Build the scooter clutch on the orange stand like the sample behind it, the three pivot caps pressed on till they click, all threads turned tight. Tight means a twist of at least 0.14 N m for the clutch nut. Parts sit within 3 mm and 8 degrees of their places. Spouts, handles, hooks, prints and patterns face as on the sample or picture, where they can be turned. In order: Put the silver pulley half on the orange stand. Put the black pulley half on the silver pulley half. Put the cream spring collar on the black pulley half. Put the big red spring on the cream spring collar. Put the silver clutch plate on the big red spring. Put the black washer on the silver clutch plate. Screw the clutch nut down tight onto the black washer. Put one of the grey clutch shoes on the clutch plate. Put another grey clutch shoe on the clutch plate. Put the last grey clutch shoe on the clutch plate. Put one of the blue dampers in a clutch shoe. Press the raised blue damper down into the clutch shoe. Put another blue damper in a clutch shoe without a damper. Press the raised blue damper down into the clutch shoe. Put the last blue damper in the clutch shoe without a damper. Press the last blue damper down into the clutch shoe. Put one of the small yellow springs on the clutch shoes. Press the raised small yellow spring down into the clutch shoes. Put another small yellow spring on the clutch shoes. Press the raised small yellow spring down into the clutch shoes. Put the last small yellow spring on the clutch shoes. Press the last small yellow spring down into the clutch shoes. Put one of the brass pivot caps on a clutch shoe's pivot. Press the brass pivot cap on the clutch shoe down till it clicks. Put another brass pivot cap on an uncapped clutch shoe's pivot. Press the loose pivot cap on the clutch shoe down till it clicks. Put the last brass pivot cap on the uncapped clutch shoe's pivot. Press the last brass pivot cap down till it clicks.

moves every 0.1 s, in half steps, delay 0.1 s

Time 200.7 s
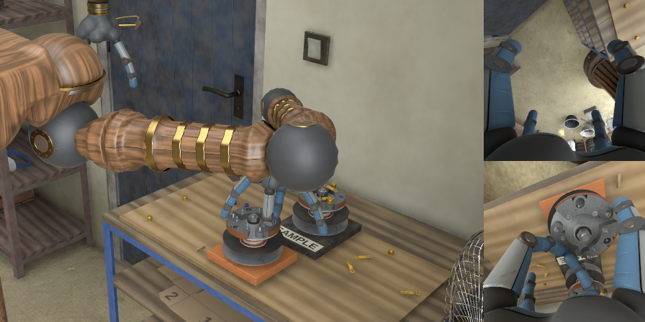C525 R524689575500600500529500596006t500487662i617500677m500513662r384500677e525600472 L406644699500600500586500449195t500610679i610500679m500390679r390500679e303589689

R497502499
hold
hold
hold
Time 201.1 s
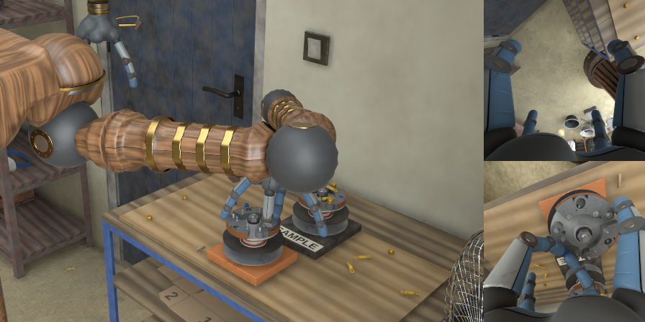C525 R524690574500600500529500596006t500487662i618500676m500513662r384500677e525600472 L406644699500600500586500449195t500610679i610500679m500390679r390500679e303589689

Rt500511491i501500499m499483487r497500498
Rm500484487
Rt500504497i501500500m500494496r499500500
Rt500499500i499500501m500501500r502500501
Rt500498500i499500501
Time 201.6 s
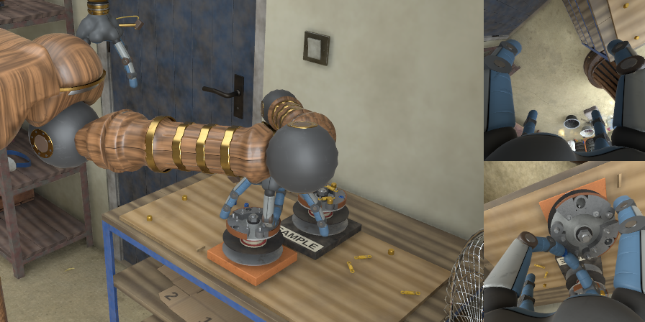C525 R524690574500600500529500596007t500487662i619500676m500514662r383500676e525600472 L406644699500600500586500449195t500610679i610500679m500390679r390500679e303589689

Rt500498500m500502500r502500501
hold
R497496499
R497488499
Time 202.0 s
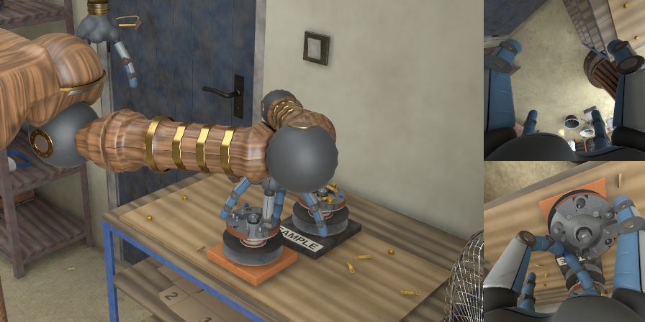C525 R524690575500600500529500596011t500485663i618500676m500516662r384500677e525600472 L406644699500600500586500449195t500610679i610500679m500390679r390500679e303589689

R498482501502500499500
R499484507506500498500t500499500i507500496m500499500r491500496
R501488513511500495500i516500491m500499500r483500491
R503494516514500496500i521500487m500500501r483500490
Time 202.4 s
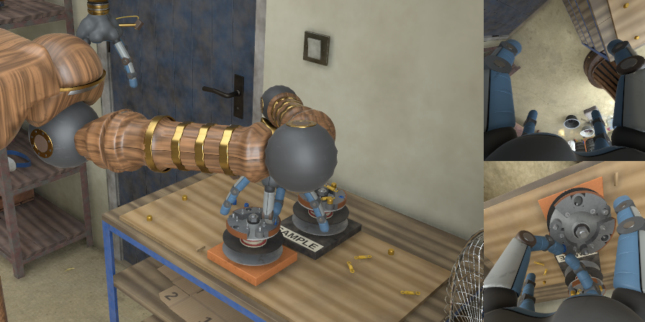C525 R525687576502600504529495596011t500484663i624500673m500515662r377500674e524600470 L406644699500600500586500449195t500610679i610500679m500390679r390500679e303589689

R502498514512500497500i519500487m500501500r485500490
R501504508507500497500i512500490r487500491e500504500
R499508503i506500495r488500490e502502506
R498510501i505500496
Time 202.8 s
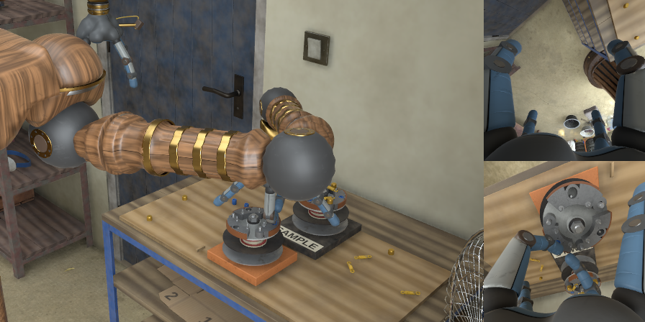C525 R526688579503599510528489595012t500485662i641500662m500516663r358500662e523601468 L406644699500600500586500449195t500610679i610500679m500390679r390500679e303589689

R497514499t500499501r495500496
R497516497r497500498
R497518497t500498503
R497520497t500497504r497500497
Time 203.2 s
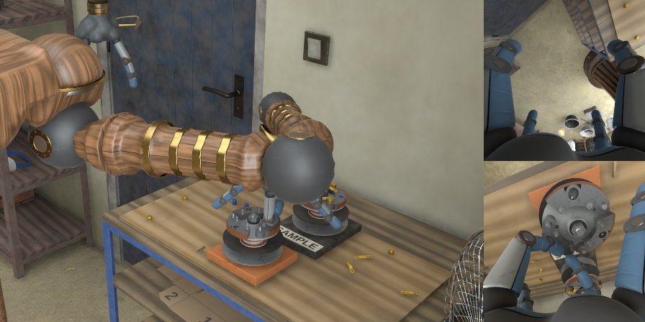C525 R526691578503599510528489595010t500487660i643500660m500516663r357500660e523603468 L406644699500600500586500449195t500610679i610500679m500390679r390500679e303589689

R497520497t500496505
R497522497t500495506m500500501
R497526497t500493507
Rt500496505m500499501
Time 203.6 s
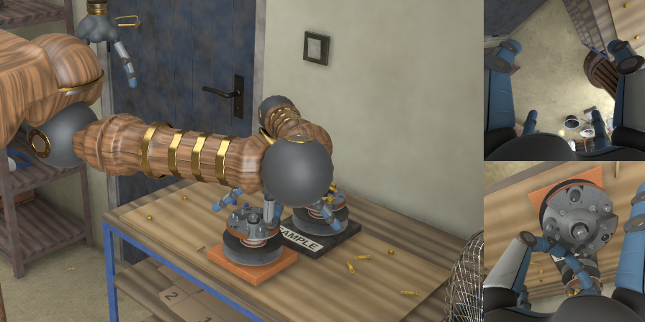C525 R525692578504599510528489595007t500489658i643500660m500515660r355500658e523604468 L405644699500600500586500449195t500610679i610500679m500390679r390500679e303589689

Rt500498502i499500501m500496498r505500505
Rt500501501i495500504m500493496r508500506
Ri491500507m500493496r508500506
R498518501i492500507r506500504
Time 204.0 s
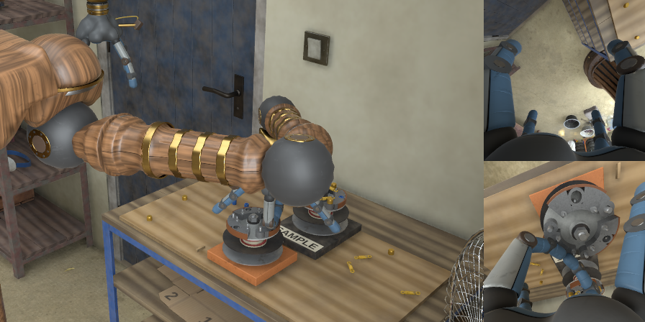C525 R525692577503600508528491596000t500491656i640500663m500510657r361500663e524604469 L405644699500600500586500449195t500610679i610500679m500390679r390500679e303590689

R498504505t500496504i498500502m500501501r499500500
R498486510t500491506i506500495m500507504r494500496
R493462520504496500500t500489506i510500491m500512506r491500493e504482509
R488442533502492499500i507500494e512466532
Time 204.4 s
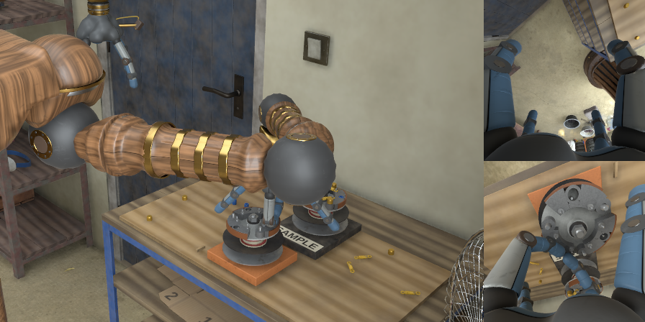C525 R525689580503600509527490596010t500484661i640500663m500514660r358500661e524602470 L406644699500600500586500449195t500610679i610500679m500390679r390500679e303589689

R481438556499486498500t500496502i506500495e523462564
R477448577497480499500
R476464591496478500500
R476480597496476500500
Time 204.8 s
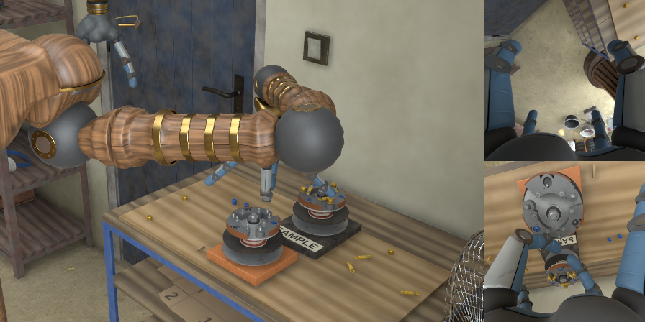C525 R521678596502600508514492599021t500480663i646500657m500520663r354500658e530596487 L405644699500600500586500449195t500610679i610500679m500390679r390500679e303589689

R474496598495476498500e527496623
R472508597495476498500e520502624
R473520594497476499500e515520616
R474532592498476501500e509528612
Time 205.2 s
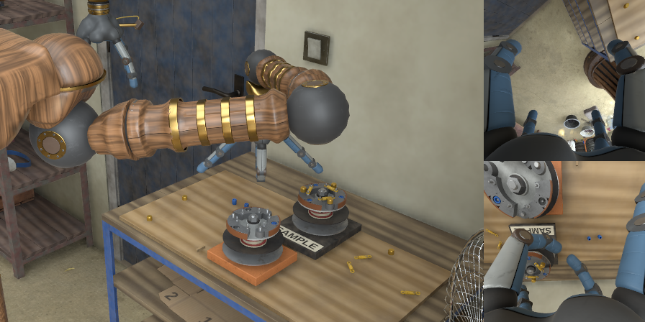C525 R516680618501600504495497600021t500480663i646500658m500520663r354500658e535597513 L406644699500600500586500449195t500610679i610500679m500390679r390500679e303589689

R477546584497478499500
R478558577497482499500
R482572564498484501500
R486580554500486500500e493550570
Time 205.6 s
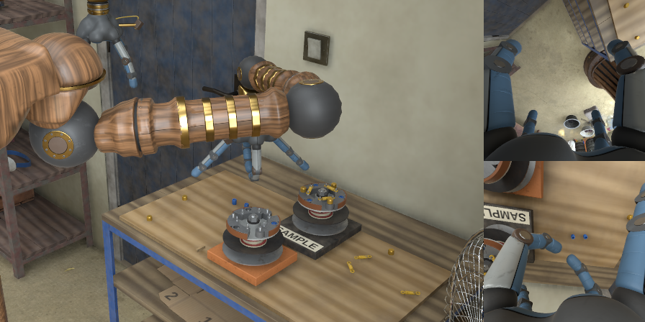C525 R511692635500600500480500598021t500480663i646500658m500520663r354500658e535605534 L405644699500600500586500449195t500610679i610500679m500390679r390500679e303589689

R489582535502490499500e493548551
R493576520e493548535
R497560508502498499500
R498542501
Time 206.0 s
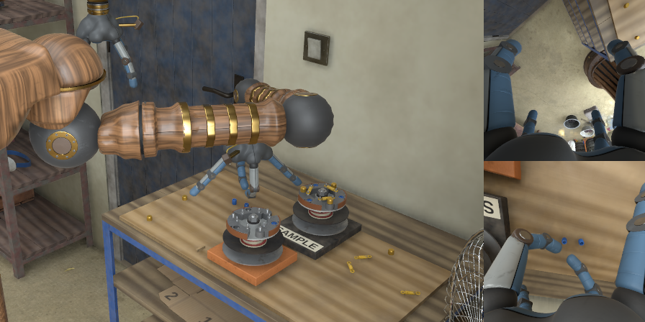C525 R510709641500600500475500597021t500480663i646500658m500520663r354500658e534615542 L405644699500600500586500449195t500610679i610500679m500390679r390500679e303590688

R499520498
hold
hold
hold
hold
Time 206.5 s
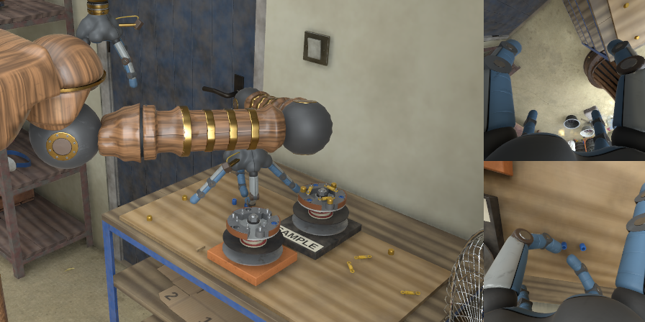C525 R510712641500600500475500597021t500480663i646500658m500520663r354500658e533616542 L405644699500600500586500449195t500610679i610500679m500390679r390500679e303589688

R499500498
hold
hold
R499498498
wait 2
R499504498
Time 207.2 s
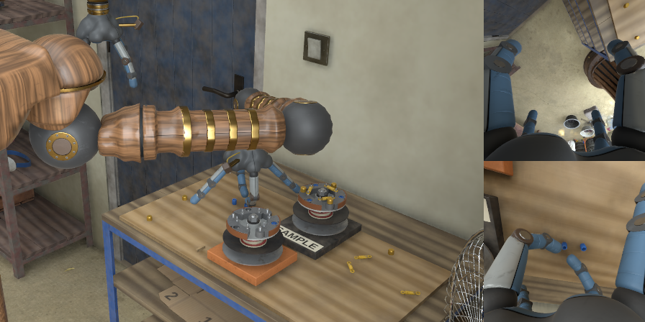C525 R510712641500600501475500597021t500480663i646500658m500520663r354500658e534617542 L405644699500600500586500449195t500610679i610500679m500390679r390500679e303589688

R499510498
R500516500
R498520501
R497518499
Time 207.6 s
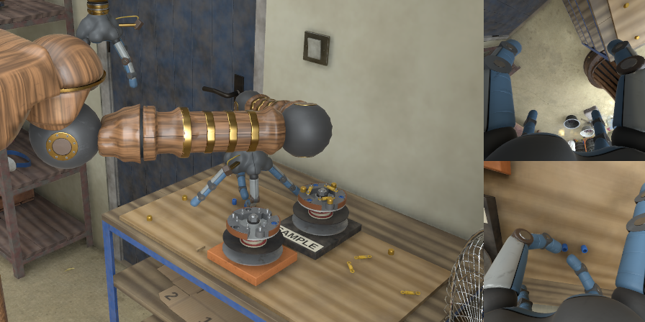C525 R510715641500600500475500597021t500480663i646500658m500520663r354500658e533619542 L405644699500600500586500449195t500610679i610500679m500390679r390500679e303589688

R497512499
R499504498
R499500498499500498500
Rt500503500m500497500
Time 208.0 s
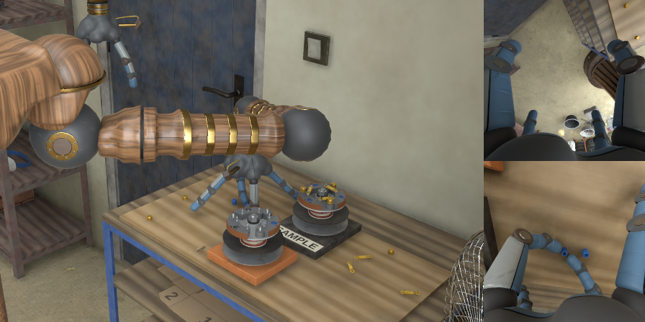C525 R510718641500600500475500597021t500480663i646500658m500520663r354500658e533620542 L405644699500600500586500449195t500610679i610500679m500390679r390500679e303589688

Rt500505500m500495500
Rt500505500
Rt500505500m500495500
Rt500505500m500495500
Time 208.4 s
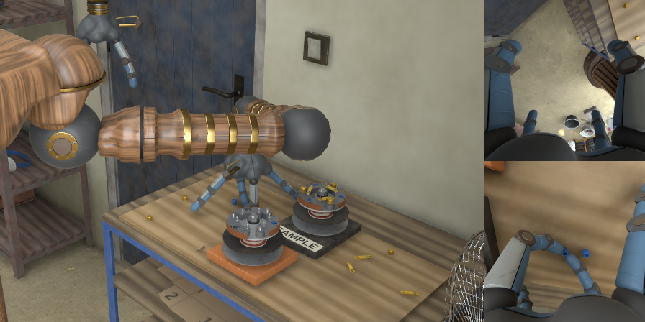C525 R510718641501600500475500597012t500485663i646500658m500516663r354500658e533620543 L405644699500600500586500449195t500610679i610500679m500390679r390500679e303589688

Rt500501500m500499500
Rt500502497i499500501m500496496r501500501
Rt500505495i495500504m500491492r505500504
Rt500507494i491500508m500488491r509500507
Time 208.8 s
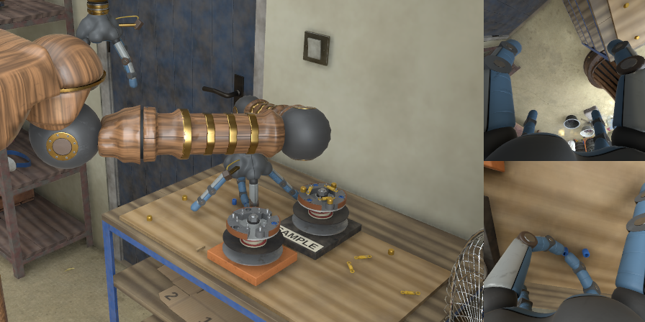C525 R510718641501600500475500597009t500486663i646500658m500514663r355500658e533620543 L405644699500600500586500449195t500610679i610500679m500390679r390500679e303589688

Rr508500507
Ri492500506m500490493r508500506
Ri492500506r508500506
Ri492500506r508500506
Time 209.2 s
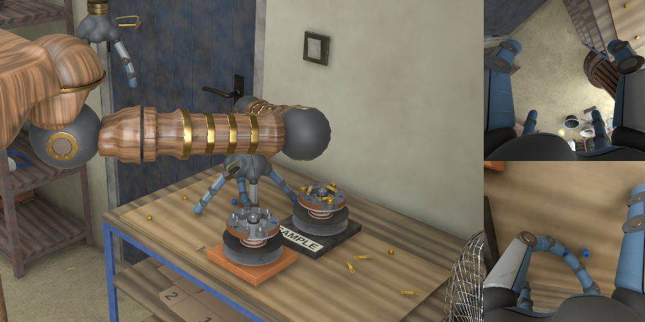C525 R510718641501600500475500597007t500487662i635500666m500513662r365500666e533620543 L405644699500600500586500449195t500610679i610500679m500390679r390500679e303589688

R497496499i492500505r508500505
R497488499i495500503
R498474496500498500500i497500502r502500501e500484504
R499454492500494500500i496500502r504500502e502470495
